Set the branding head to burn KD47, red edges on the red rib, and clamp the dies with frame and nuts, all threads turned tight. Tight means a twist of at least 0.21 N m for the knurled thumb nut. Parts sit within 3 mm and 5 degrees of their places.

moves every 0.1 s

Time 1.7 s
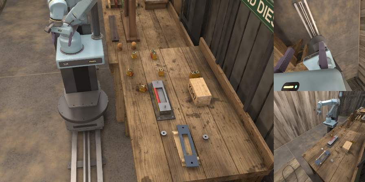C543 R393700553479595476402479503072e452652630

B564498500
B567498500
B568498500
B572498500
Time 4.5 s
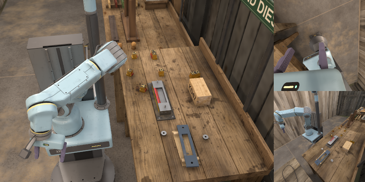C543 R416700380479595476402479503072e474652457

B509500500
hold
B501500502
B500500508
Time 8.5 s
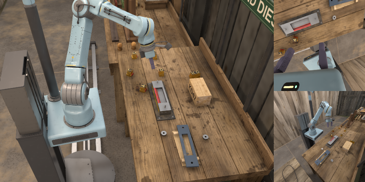C543 R519700504525595480504479402072e437652557

B500500516
B500500509
hold
hold
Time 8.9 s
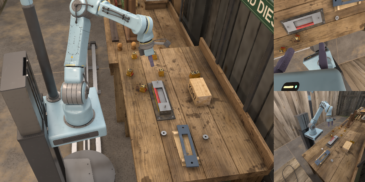C543 R518700508526595481507479403072e435652558

hold
R500503500
R500509500e500509500
R500516500e500517500
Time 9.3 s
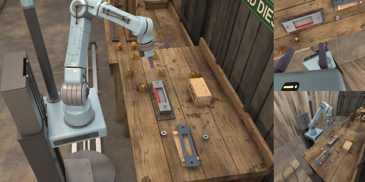C543 R518703508526595481507479403072e435653558

R500522500e500522500
R500527500e501523502
R500525500e501522501
R500520500e500520500
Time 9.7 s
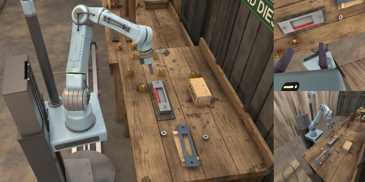C543 R518713508526595481507479403072e435663558

R500519500e499520499
R500520500e499521500
R500520500e500521500
R500521500e500521500
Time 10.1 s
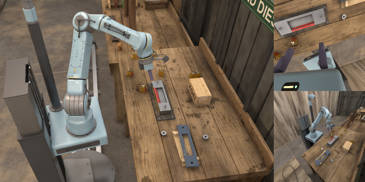C543 R518722508526595481507479403072e435672558

R500521500e500521500
R500516500e499519499
R500508500e499513498
hold
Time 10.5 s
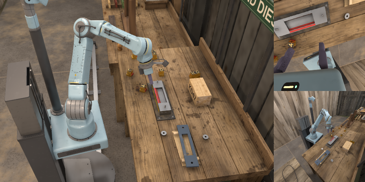C543 R518728508526595481507479403072e435680558

hold
hold
hold
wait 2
R502501501
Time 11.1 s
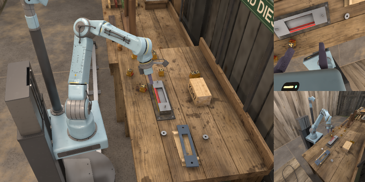C543 R518728508526595481507479403072e435680558

R506502501499499500500
R510502502498499500500e505499499
R513503503498499500500e507499497
R516505504498498500500e509499497
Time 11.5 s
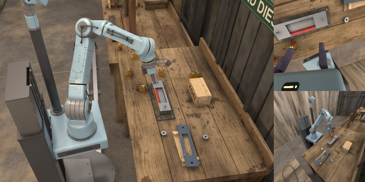C543 R523729509526594479509476403072e437680557

R519506505498498499500e511500497
R522506507497497499500e513500497
R526508509497497499500e515500496
R529509511498496498500e517500495
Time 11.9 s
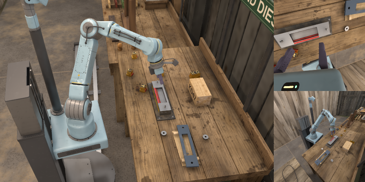C543 R533732512528593476513472405072e443680556

R530509512499496497500e517500494
R531509515499495497500e517499492
R533510517500495497500e518499491
R534510520501495496500e519500491
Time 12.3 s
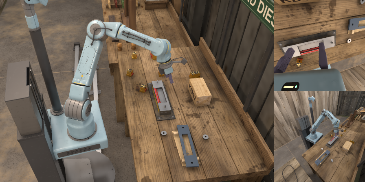C543 R547737519533592478518471406072e451680553

R534509522502495495500e518500490
R533508524503494494500e517499489
R533507526504494493500e517498488
R532504528505495493500e516498487
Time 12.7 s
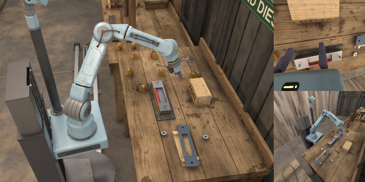C543 R561740530543589485523474406072e459680548

R530502529506495493500e516499487
R528500530507495493500e515499487
R526497530508496493500e514498487
R524494530509496492500e513498487
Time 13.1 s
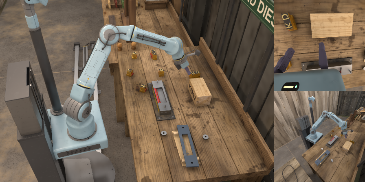C543 R573740543552586497526481405072e466680543

R522491528509496492500e511498487
R520489527509497493500e510499487
R517488524508497493500e509498488
R515488522508497494500e508498489
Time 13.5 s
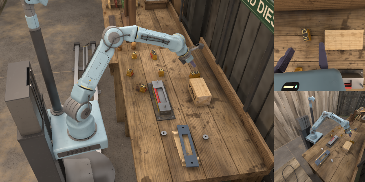C543 R581735554560579510529490405072e471679538

R512487519508498494500e507498490
R510488516507499495500e505499491
R508488514506499496500e504499493
R507491511505499497500e504499494
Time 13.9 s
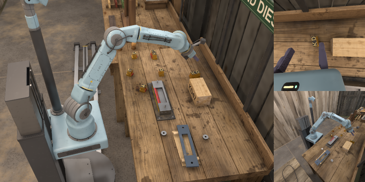C543 R585731560564574518530497405072e473679535

R504493508503499497500
R502496504502499498500
R501498502
hold
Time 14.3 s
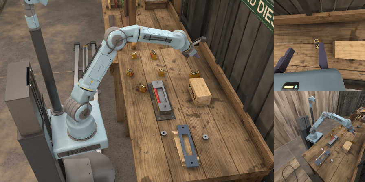C543 R586728562566572521531500405072e474679533

hold
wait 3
R499501501
hold
hold
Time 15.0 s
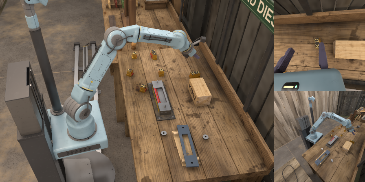C543 R586729563566572521531500405072e474679534

hold
R500502500
R500506500
R501520500
R501534500500501500473
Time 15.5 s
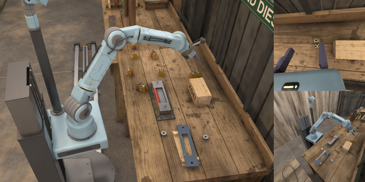C543 R586733563566572521531500405072e474679534

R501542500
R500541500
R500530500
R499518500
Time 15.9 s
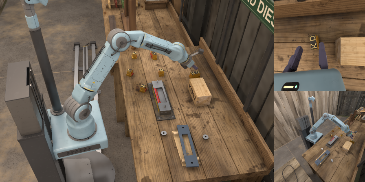C543 R586749563566572521530500405045e478682535

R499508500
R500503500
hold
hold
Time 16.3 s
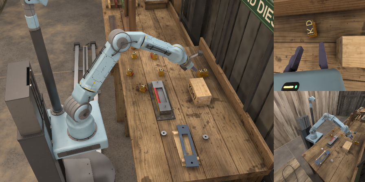C543 R586751563566572521530500405045e479683535

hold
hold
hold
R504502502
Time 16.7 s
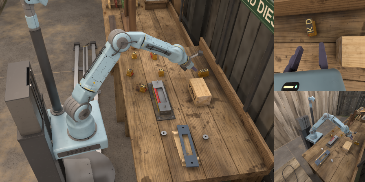C543 R586751563566572521530500405045e479683535

R508504504
R515507508501500501500
R520508511
R524511512
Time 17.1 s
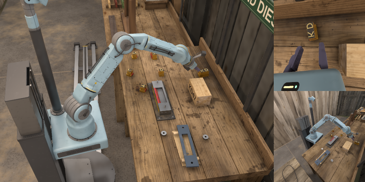C543 R592754566566572521530501405045e484689538

R522510512500499500500
R517508509
R511505505
R505501502500500500500
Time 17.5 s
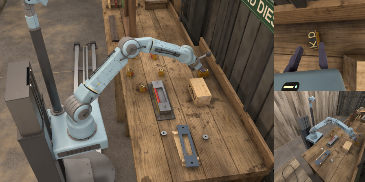C543 R600757570565572522531501405045e490697540

hold
hold
hold
R501504501
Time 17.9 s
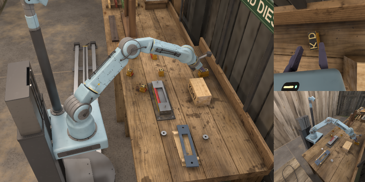C543 R600757570565573522531501405045e490697540

R503509503
R505515505
R507518506
R508517505
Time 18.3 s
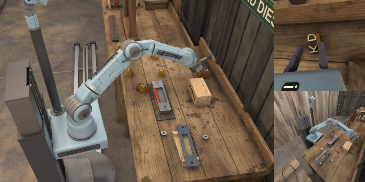C543 R602764572565573522530501405045e493702542

R507514505500500500492
R505509504
R503504502500500500460
R501501500500500500463
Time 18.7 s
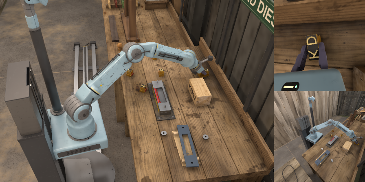C543 R604767573565573522531501405026e495706543

hold
hold
R500499500
R500493500
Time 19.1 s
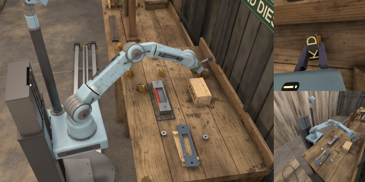C543 R604767573565573522531501405026e496706543

R500484499
R497470497
R492459493e490477490
R485457487501495499500e487465478
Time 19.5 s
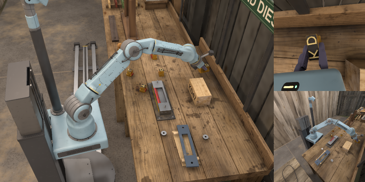C543 R602754571565573522532501405026e493701541

R479463480501488500500
R472474474501482500500
R467482471500477500500
R464490470500475500500
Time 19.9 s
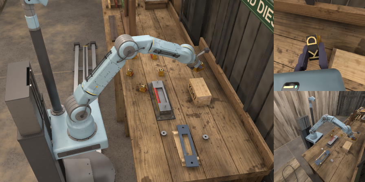C543 R590745560556573540557501418026e487683522

R462496469501475500500
R459498467501475500500
R457499465500474500500
R456500464500474500500
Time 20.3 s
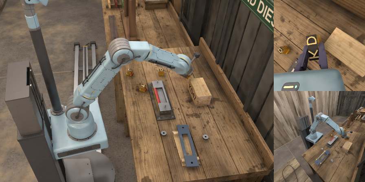C543 R573744546538572558583500444026e482674498

R454500460501473500500
R452501459501471501500
R452502459501469501500e489496465
R453504460501470501500e492499468
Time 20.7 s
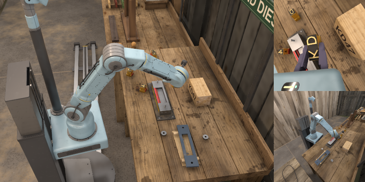C543 R553745528510572569599501484026e476670483

R457506462501472500500e494500473
R465509469501477500500e498502480
R474514477500485501500e500503485
R483516485500493501500
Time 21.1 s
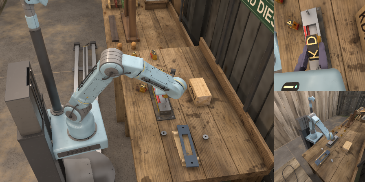C543 R539749516491572569599500512026e474670473

R490514493
R496510496
R499505498
hold
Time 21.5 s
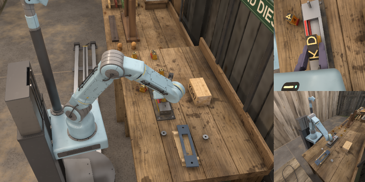C543 R537754514490571569599500513026e475671472

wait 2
R499499501
R499500502
R499502503500499501500
R499505502
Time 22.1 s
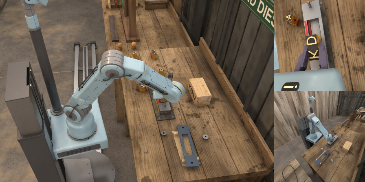C543 R537754515490571569599501514026e475672472

R499507501
R499507500
R500506499
R500505499
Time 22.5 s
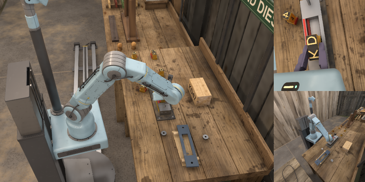C543 R537758516489571569599501514026e477673472

R500503498
hold
hold
hold
R500500500500500500512
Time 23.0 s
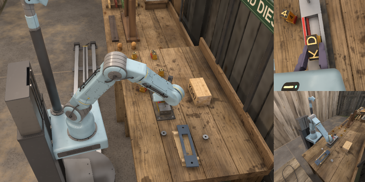C543 R537759515489571569599501514026e477673471

hold
hold
hold
hold
hold
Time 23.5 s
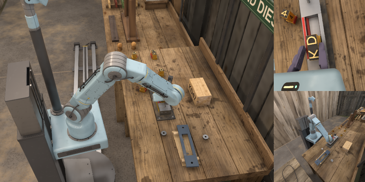C543 R537759515489571569599501514038e477673471

R500499500
R501495500
R501487500499499500500
R500477501499497500500
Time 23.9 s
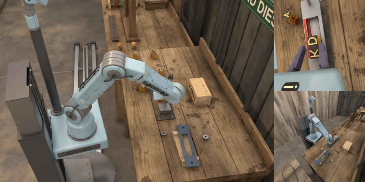C543 R537755515488572568599501515038e476672472

R498474501496489499500
R495476501493479497500
R492485502490469496507
R490494501488462494500
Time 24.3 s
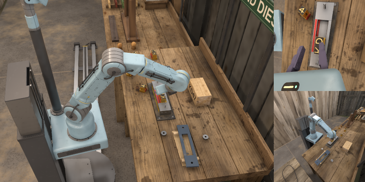C543 R535746516471580552587500549044e475671475

R491501501488458492500
R492503500489457489500
R492503501491457487500e500498511
R492503501492457486500e495495510
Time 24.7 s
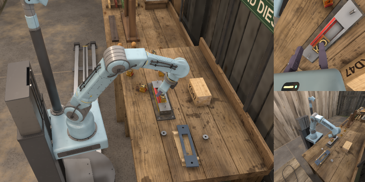C543 R531747516464592517540499592045e478672480

R494503501495457486500
R495502503497457487500
R495502503500457487500
R494502504502458488500
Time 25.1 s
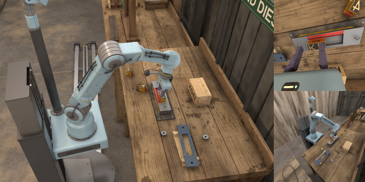C543 R528749517480598496476499597045e472668484

R494502503504458489500
R494502505505457491500e484493494
R494502505505456493500
R494502505505455496500
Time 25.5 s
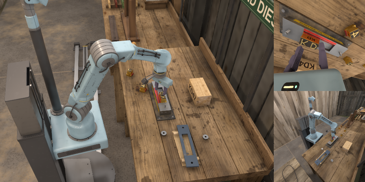C543 R526750519495600496422499562045e465665482

R493501506504455498500
R493502506503454499500
R493502505501455499500e500501489
R492502505499455500500
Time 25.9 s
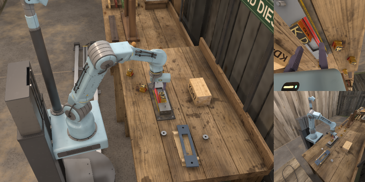C543 R523750521499600498400499507045e464664478

R493501504497455500500
R493502504496455499500
R494502504495455497500
R494501504494456495500e495499498
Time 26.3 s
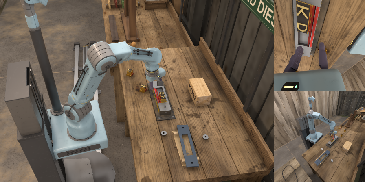C543 R520751523506600493423500437045e463664476

R495501505493457493500
R496502504493456491500
R496501506494457489500
R496501506496457487500e480494493
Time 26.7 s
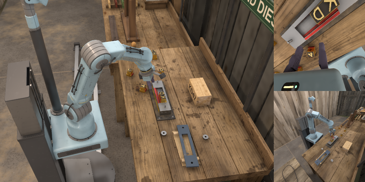C543 R518752525526596494478500403045e458662476

R496501507499458486500e481496486
R496501508501458485500e483499479
R495501510504458485500
R495501510507459485500
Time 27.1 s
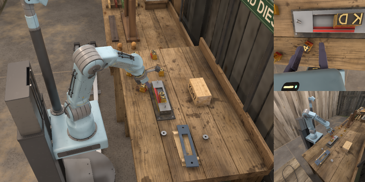C543 R516752529544588520540501409045e451662467

R495501509508461487500
R494500509508467490500
R494501508509470492500e521532448
R494504507509472493500e527541448
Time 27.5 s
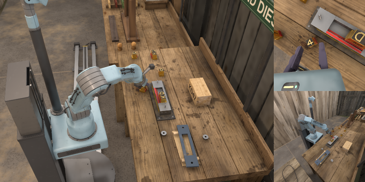C543 R513752532539576552579501439045e456672446

R494508506509475495500e533549451
R495511506507479496500e532547460
R497511503504488498500
R498508502501495499500
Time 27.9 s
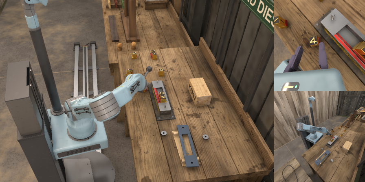C543 R511756534527569567592501461045e468690430

R499504501
hold
hold
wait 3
R501500499
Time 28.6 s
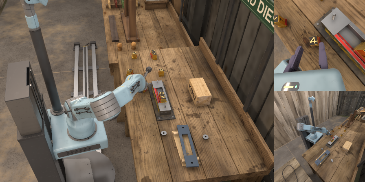C543 R511757535527569567592501462045e468690430

hold
hold
hold
R500503502
